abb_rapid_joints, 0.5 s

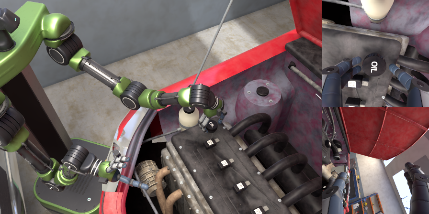R joints 1 9 143 -1 -81 -1, 605 -230 1044, 93 -1 37, -37 3 93, 126, tips 0 -75 146, 12 74 147, -12 74 147. L joints -8 59 63 -31 -95 -132, 781 171 865, 3 -4 -100, 66 75 -1, 63, tips 0 40 146, 12 -40 146, -12 -40 146. Torso joints 362. Camera 900 -605 1952, -26 57 -77, 94 34 -7
T_ROB_R: MoveAbsJ [0.8,9.4,143.4,-0.8,-80.7,-0.7], vmax, fine, tool0;
T_ROB_R: g_MoveTo 126.1;
T_ROB_R: Set_thumb [0.0,-74.9,145.6];
T_ROB_R: Set_index [11.5,73.7,146.7];
T_ROB_R: Set_middle [-11.5,73.7,146.7];
T_ROB_L: MoveAbsJ [-8.3,59.0,62.8,-31.1,-94.9,-132.2], vmax, fine, tool0;
T_ROB_L: g_MoveTo 62.6;
T_ROB_L: Set_thumb [0.0,40.1,145.7];
T_ROB_L: Set_index [11.5,-39.6,146.5];
T_ROB_L: Set_middle [-11.5,-39.7,146.5];
Set_torso [361.6];

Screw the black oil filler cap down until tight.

T_ROB_R: Set_thumb [0.0,-74.8,145.6];
T_ROB_R: Set_index [11.5,73.6,146.8];
T_ROB_R: Set_middle [-11.5,73.6,146.8];
T_ROB_L: MoveAbsJ [-9.9,67.7,44.3,-42.3,-105.9,-105.1], vmax, fine, tool0;
T_ROB_L: g_MoveTo 45.8;
T_ROB_L: Set_thumb [0.0,31.0,145.8];
T_ROB_L: Set_index [11.5,-30.6,146.5];
T_ROB_L: Set_middle [-11.5,-30.8,146.5];
